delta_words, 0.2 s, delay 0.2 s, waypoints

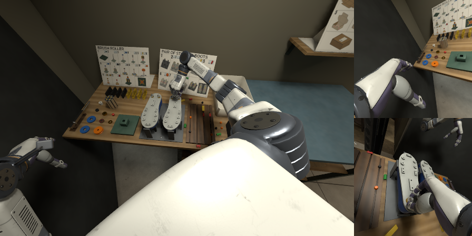R 11 540 560, 0 100 0, -59 0 -81, 5, tips 15 32 125, 16 60 126, 6 43 74, -10 40 66, -21 39 59. L -436 420 146, -4 98 20, 69 18 -70, 96, tips 15 12 123, 21 -106 124, 4 -106 125, -13 -107 122, -28 -104 102. Base. Head -40 54. Camera 673, 0 81 58, 100 0 0

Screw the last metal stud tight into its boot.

R right 1 down 2 cw 35 close 5t501514495i502488495m500500498r500500497l501500497 L right 1 tipnear 1 B500500500 E504500
